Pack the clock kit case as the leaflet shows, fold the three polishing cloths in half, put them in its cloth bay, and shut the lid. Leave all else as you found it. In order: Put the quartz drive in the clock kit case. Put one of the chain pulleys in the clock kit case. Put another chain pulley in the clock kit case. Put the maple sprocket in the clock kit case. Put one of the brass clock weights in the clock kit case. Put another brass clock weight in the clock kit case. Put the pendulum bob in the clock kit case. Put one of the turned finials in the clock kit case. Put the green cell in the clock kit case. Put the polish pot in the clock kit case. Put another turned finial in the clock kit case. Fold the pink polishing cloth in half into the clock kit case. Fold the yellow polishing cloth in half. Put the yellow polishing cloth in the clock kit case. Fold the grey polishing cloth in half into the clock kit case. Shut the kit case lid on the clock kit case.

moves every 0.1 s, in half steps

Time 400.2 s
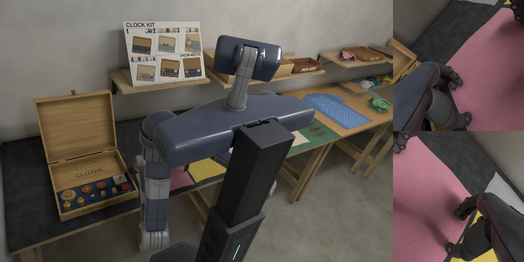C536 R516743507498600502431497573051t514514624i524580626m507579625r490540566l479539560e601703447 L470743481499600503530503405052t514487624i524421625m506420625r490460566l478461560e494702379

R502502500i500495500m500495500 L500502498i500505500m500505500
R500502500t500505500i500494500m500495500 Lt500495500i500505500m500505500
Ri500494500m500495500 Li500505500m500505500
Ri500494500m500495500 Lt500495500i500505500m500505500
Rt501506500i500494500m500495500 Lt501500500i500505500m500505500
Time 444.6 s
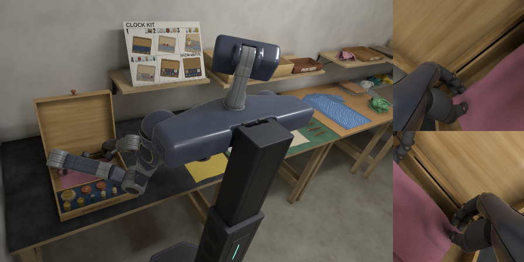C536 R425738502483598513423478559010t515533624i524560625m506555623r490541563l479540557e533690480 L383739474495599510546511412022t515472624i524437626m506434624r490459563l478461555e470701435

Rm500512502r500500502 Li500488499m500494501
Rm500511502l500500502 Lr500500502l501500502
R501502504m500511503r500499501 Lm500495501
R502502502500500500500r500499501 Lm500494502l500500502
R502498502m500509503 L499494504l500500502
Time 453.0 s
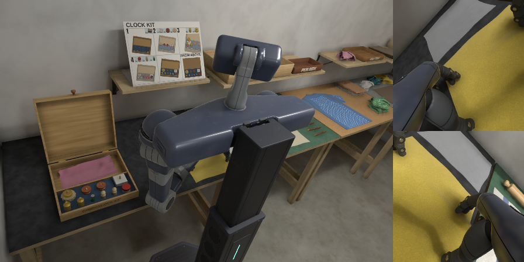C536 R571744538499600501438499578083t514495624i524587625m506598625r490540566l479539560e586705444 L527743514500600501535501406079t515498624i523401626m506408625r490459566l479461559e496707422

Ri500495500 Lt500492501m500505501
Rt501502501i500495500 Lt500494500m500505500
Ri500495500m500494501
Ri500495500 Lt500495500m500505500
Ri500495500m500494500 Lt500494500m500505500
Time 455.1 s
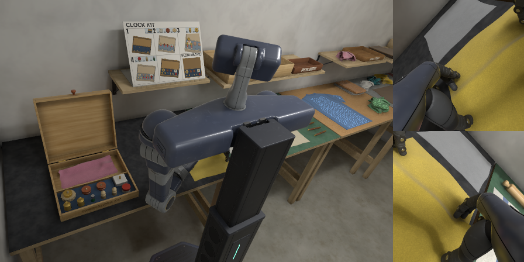C536 R571743538499600501438498578069t515496624i523574625m507585625r490540565l479539559e586705444 L526743514499600502535502406065t515492624i523401626m507424626r490459566l479461559e496707422

Lm500506500
Ri500497500m500494499r500500497l501501497 Lm500506500
Rt501512501m500495499r500500497 Lm500506499
Ri500498500l500500498 Lt501498500i500497499m500503499
Rm500497500r500500497l500500498 Lt501493500i500499500m499504498r500500499l500500499
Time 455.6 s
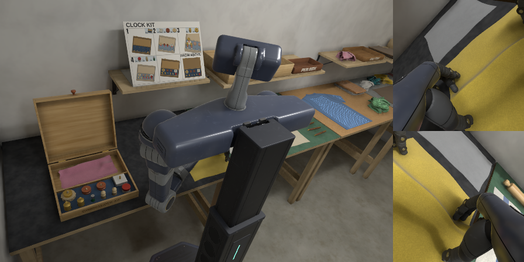C536 R571743538500600500438500578059t515500625i523570625m506579624r490540561l479540555e586705444 L527743514499600502535502406062t514492624i523401626m507429626r490459566l479461559e496707422

Rt501512500i500498499m500498500l500500498 Lt501488499i500502500m499505498r500500497l501500497
Rm500498500r500501497l500501498
Ri500498500l500501498 Lt501489499i500503500m500504499r500500497
Rt501512500i500498500m500498500 Lt501490499i500503500m500504499r500500497l500500498
Rt501512500i500497500m500497500r500501499l500501498 Li500504501m500504500l500500498
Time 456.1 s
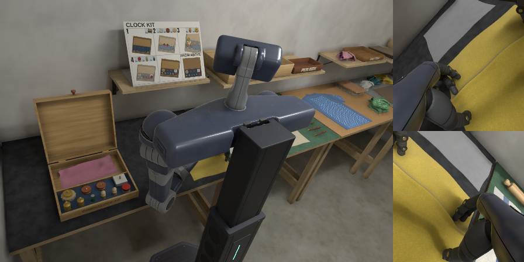C536 R571743538500600500438500578054t515503624i523568625m506576624r490541557l478541552e586705444 L527743514500600501535501406051t515484624i523404626m506434624r490460562l479460556e496707422

Rt501513500m500497500 Lt501491499i500503500m500504500r500500497l500500498
Rt501513500i500497500m500497500r499501499 Li500504500m500503500r500500497l500499498
Rt501513500i500497500m500497500r499501499 Lt500494500m500504500l500499498
Rt501514500m500496500 Lt500495500i500504500r500499497l500499498
Ri500497500r500501499 Lt500495500m500504500l500499498
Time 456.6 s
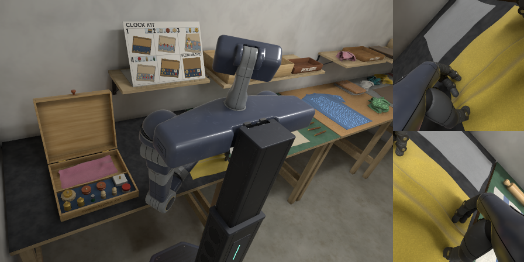C536 R571743538500600500438500578047t515506624i523563624m506573625r490542556l478542551e586705444 L527743514500600501535501406038t516477623i523408626m506439624r491459558l479459553e496707422

Rt501514500i500497500m500496500 Lt500494499i500504499m500504499
Rm500497499r500501500 Lt500494499r499499499l500499499
Rt501514499i500498499m500497499 Lt500494499i500504499m500503499
Rt501514499i500498499m500497499 Lt500495499i500504500m500504500r499498499
Rt501515499i500498500 Lt500495499
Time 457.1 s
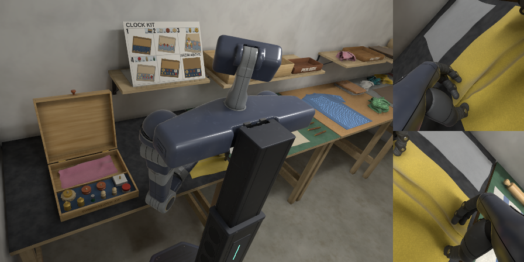C536 R571743538500600500438500578040t515509624i523560624m506568624r490543556l478542551e586705444 L527743514499600501535501406028t516471623i523413625m506444623r490458556l478458551e496707422

Rt501514499i499497500m500497500 Li500504500m500504500
Rt501514499i499497500m500497500 Lt500496500i500504500
Rt501514499i500497500m500497500 Li500504500m500503500
Rt501515499i500497500m500497500 Lt500497500i500504500m500504500
Ri500497500 Lt500497500i500504500
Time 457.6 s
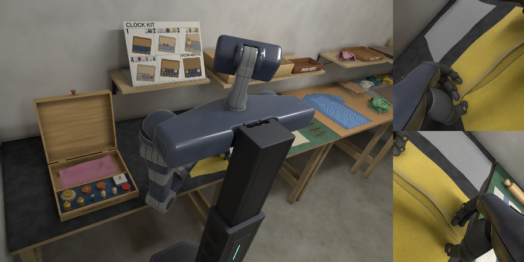C536 R571743538500600500438500578032t515513624i523556624m506564624r490543556l478542551e586705444 L526743514499600502535502406020t516467622i523417625m506446624r490457556l478458551e496707422

Rt501514499i500497500m500497500 Lt500496499i500503500m500505499
Rt501514499i500497500 Lt500495499i500503499m500506498
Rt501515499i500497500m500497500 Li500503500
Rm500497500
Rt501515498i500497500m500497500 Lt499495499i500502500m499506498
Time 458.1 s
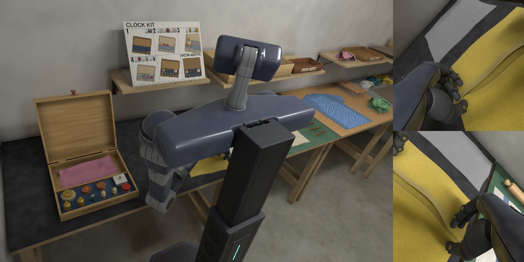C536 R571743538500600500438500578025t515516625i523552624m506560624r490543556l478542551e586705444 L526743514499600502535502406016t517465622i523422625m507448624r490457556l478458551e496707422

Rt501515498i500497500m500497500 Lm499507498
Rt501515498i500496500m500497500
Rt501514498i499497499m500497500 Lt500494499i500501500m499507498
Rt501513498i499497499m500497499
Rt501513498i499497499m500497499 Li500501500m499507497
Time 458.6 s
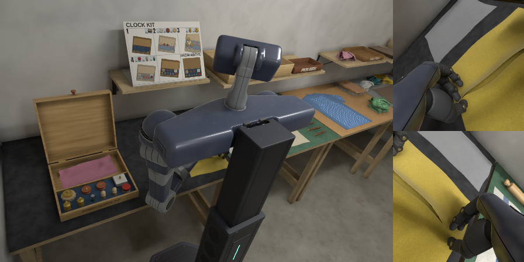C536 R571743538500600500438500578013t515523624i522547624m506556624r490543556l478542551e586705444 L526743514499600502535502406014t516465623i523424625m506448625r490457556l478458551e496707422

Ri500497500 Lt500493498i500502500m499508497
Rt501508499i501502501m500502501r500500501l500500501 Lt500497499i500499500m500504498r500500501
Rt500494501i503520504m500517504r500499502 Lt499513502i500492501m501485502r500501502l500500502
Rt500479501i503540503m500530503r500499505l501498505 Lt499530502i500484501m501470502r500502505l501503505
Rt500474500i501541501m500533501r500498505l501497508 Lt499534501i500484500m500459500r500502509l501502504
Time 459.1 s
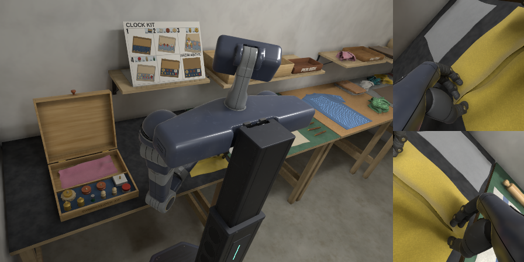C536 R571743538499600501438499578025t515523625i524559626m506567626r490542558l478541552e586705444 L526743514499600502535502406028t516471624i523417626m507439626r490458558l478459553e496707422

Rt500473499i500538498m500531499 Lt499534499m499462498l501502506
Rt500479497i498532495m500523497r500500502 Lt500527497m499470496
Rt501484498i498518496m500516498r500500502 Lt500521497m499482496r500500502
Rt501486498i499502500m500504499r500500502 Lt500515497m500497500
Ri501493502m500495501r500500502 Lm500503501l500500501
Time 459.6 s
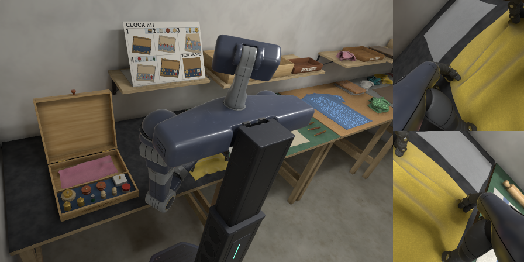C536 R570744539499600501438499578090t515497624i523602623m506602624r490541563l478539559e586705444 L526744514500600501535501406092t515509623i523406625m506397623r490460566l479461559e496707422

Rt500504501i501490503m500495502r500499502 Lt500492502i500503501m500506503
Rt500516502i500490502m500493502r500499500l500501498 Lt500479504i500507501m500510502r500500497l500500498
Rt500524502i500490501m500491501r500500497l501500497 Lt501472503i500510500m500513501l501500497
Rt500524501i500491500m500490500l501501497 Lt500496501i500498500m500501501r500500501l501500500
Rm500492500r500500497l501501497 Lt501492500i500500499m500502500r500500501
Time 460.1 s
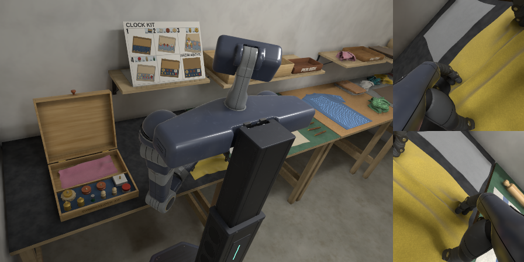C536 R571743538499600501438499578071t515503625i523586626m506593625r490541562l479539557e586705444 L527743513500600501535501406072t515498625i523414626m506408625r490460564l479461557e496707422

Rt501514500m500495500r500500497 Lt501487500i500503500m500505500r500499498l500499499
Rt501511500l500500498 Lt501489500i500506500m500505500r500500497l500500497
Rt501509500r500501497l500500498 Lt501491500i500503500m500504500r500500497
Rt500507500m500499500l500501498 Li500501500r500500497l501500498
Rt500506500 Ll501499498
R498504500t500505500i500502500m500501500 L498504500t500496500l500500498
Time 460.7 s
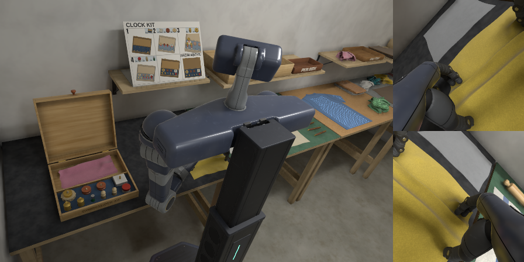C536 R571743538500600500438499578066t515505625i523583626m506589625r490541558l479541553e586705444 L527743514500600501535501406067t515494625i523416626m506410625r490459561l479460555e496707422

R501504496t500499500i500507500m500504500r500500502l500500502 L501504496t500502501i500494501m500497501r500500501l500500501
R503504494t500491500i500514500m500509500r500499504l501497503 L503502492t500509500i500487500m500492500r500499503l501501503
R505504493t500487500i500513500m500510500r500497505l501498506 L504504490t500513500i500485500m500490500r500500504l501502503
R506504489t501485499i500510499m500508500l500499504 L504504490t501515499i500490499m501490499r500499503l500501503
R506506487t501485497r500500502 L504504488t501514497r500500502
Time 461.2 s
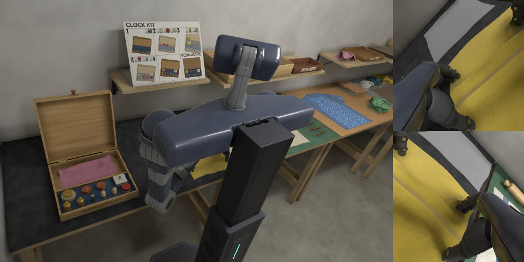C536 R571743537499600501438499578086t514498626i524598626m506600625r490539563l479539558e586705443 L527743513500600501535501406086t514502626i524400626m506401625r490459564l479462557e496707422

R505504491t501489497r500500502l500500502 Lt501511497m500498500r500500502
Ri500501500 L503504492t501509497m500501500l500499501
Rm500499500r500500502 Lr500501501
Rr500501501
Rt501500500m500497500 Lt501500501m500503501l500500501
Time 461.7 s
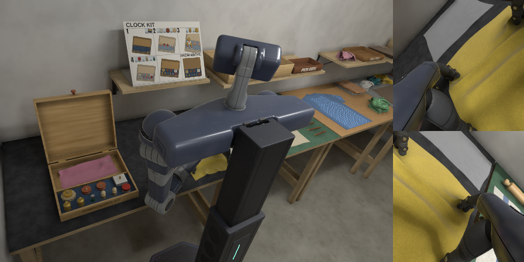C536 R572744536499600501438498578096t515488623i524601625m507603625r490539565l479539560e586705442 L528744512499600501535502406096t515513622i524400625m506397625r490460566l479461559e495708421

R501498496t500511501i500492500m500491500 L500496498t500487502i500507500m500509501
R501492496t500517501i500488500m500487500 L500490498t500481502i500512500m500513501
R498486498t500516501i500488500m500487501 L500484500i500511500m500512500
R496484501t500514501i500489500m500487501 L500484502t500488500i500510500m500512500
R496486501t500505500i500498500m500498500 L498488502t500498500i501500500m500503500
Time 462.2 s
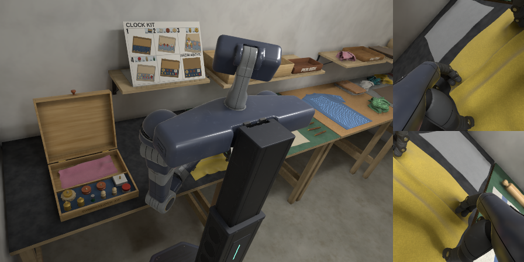C536 R572741536499600501438499578067t515505624i524587625m506588626r490540566l479539560e586705442 L528741512499600501535501406067t515494624i523413626m506411625r490460566l478461560e496707422

R498492502t500511500i500495500m500496499r500501499l500501498 L498492502t500492500i500504500m500504500r500500499l501500499
R498496502t500504500i500496500m500496500r500500501l500501500 L497494504t500497500i500501500m500503500r499500500l501500500
R498498502t500504500m500495500 L497498504t500496500i500504500m500505500r499500500
R496500501t500502500i500499500m500499500r500500501l500500501 L495498503t500498500i500504500m500505500r500500501
R496500501t500510499i500496499m500496499r500501498l500500499 L496498501t500496500i500502500m500502500r501500500
